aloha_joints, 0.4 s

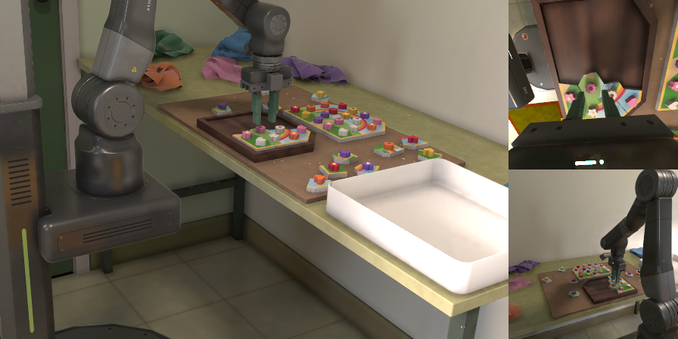R joints -4 22 107 0 51 -85, 427 -41 75, 0 0 -100, 100 -1 0, 32. Torso joints 366. Base. Camera -520 -1417 632, 52 77 -38, 84 -54 4
[-0.067, 0.384, 1.868, -0.003, 0.888, -1.489, 0.29, 0.366, 0.000, 0.000, 0.000]

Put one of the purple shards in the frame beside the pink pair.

[0.147, 0.489, 1.668, 0.000, 0.984, -1.749, 0.29, 0.366, 0.000, 0.000, 0.000]
